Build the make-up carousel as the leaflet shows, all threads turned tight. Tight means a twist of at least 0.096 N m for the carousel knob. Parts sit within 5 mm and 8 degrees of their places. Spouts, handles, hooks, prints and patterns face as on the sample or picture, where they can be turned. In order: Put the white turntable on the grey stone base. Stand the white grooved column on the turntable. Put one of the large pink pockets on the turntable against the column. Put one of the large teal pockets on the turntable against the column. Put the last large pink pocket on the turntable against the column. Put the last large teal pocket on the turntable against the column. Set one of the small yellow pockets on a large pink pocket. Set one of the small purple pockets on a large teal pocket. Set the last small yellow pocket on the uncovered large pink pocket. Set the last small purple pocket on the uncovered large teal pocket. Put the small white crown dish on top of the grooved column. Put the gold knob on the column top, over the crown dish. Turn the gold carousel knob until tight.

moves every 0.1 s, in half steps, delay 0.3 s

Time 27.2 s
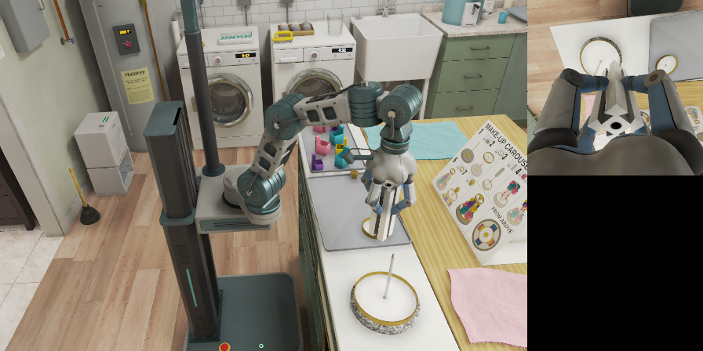C536 R567663436500600501576500565031t500475655i525500657m500525657r475500656e511622478

R510510477
R505504488
hold
hold
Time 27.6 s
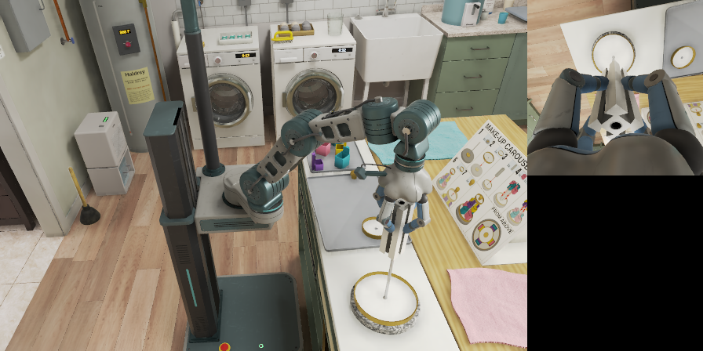C536 R570666425500600500579500562031t500475655i525500657m500525657r475500656e520629469

hold
R502494502
R502490504
R502496502
R500504500
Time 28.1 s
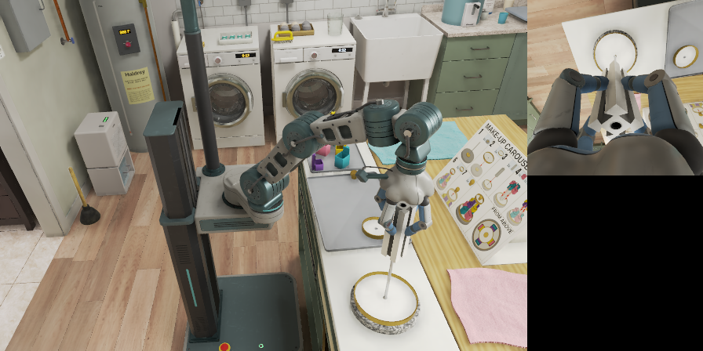C536 R571666424500600500579500562031t500475655i525500657m500525657r475500656e521630468

R498508500
R500508500
R500508502
R500510502
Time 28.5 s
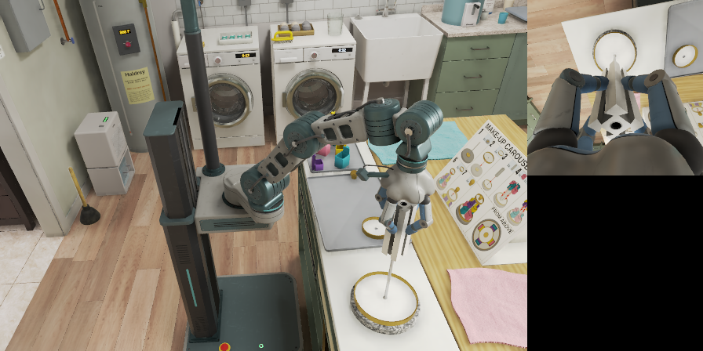C536 R571666424500600500579500562031t500475655i525500657m500525657r475500656e522630468

R500510500
R498510500
R500512500
R500514500
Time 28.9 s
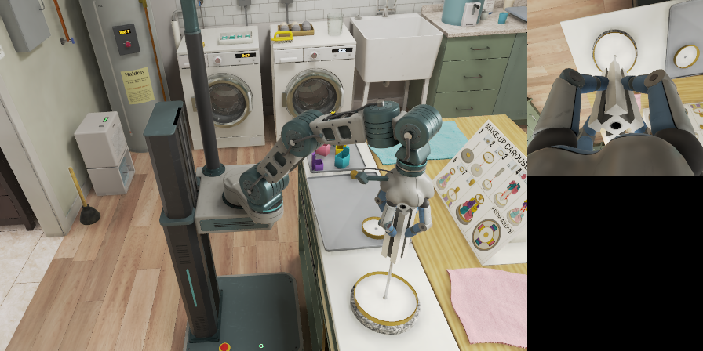C536 R571668424500600500579500562031t500475655i525500657m500525657r475500656e520629469

R500522500
R498532500
R498552500i472501484m500471483r527501485
R500572500
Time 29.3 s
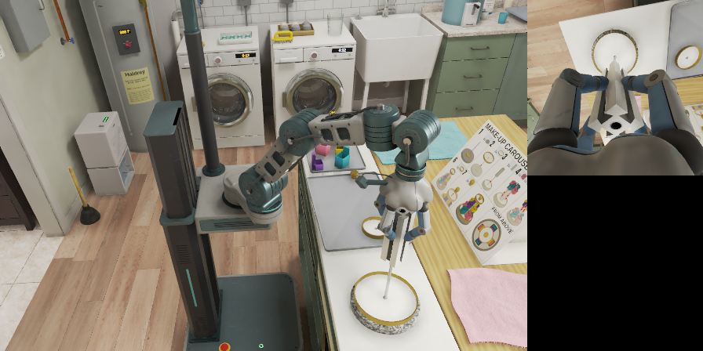C536 R571671424500600500579500562031t500475655i525500657m500525657r475500656e519629469

R500584500
R500584500e486504495
R498580500e489506491
R498576500
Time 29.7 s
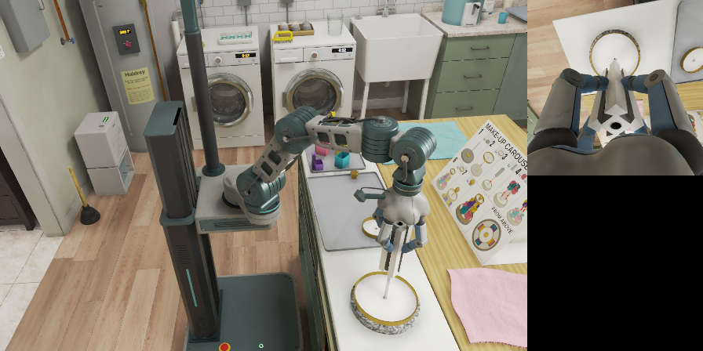C536 R571683424500600500579500562031t500475655i525500657m500525657r475500656e516627470

R500564502
R500550500
R500532500
R500520500t500511496i478501489m500478489r521501490
